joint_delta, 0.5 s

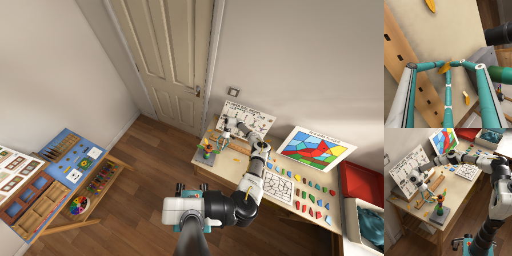R joints 67 38 -96 51 -75 93 87, 470 -263 17, -55 16 -82, -15 95 28, 18, tips 0 -17 199, 10 6 198, -14 10 199. Torso joints 417. Base. Camera 53 -8 1155, 49 1 -87, 2 -100 0

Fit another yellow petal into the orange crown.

R530517481537518507519485t500504499i500499500m503495499 B500500500
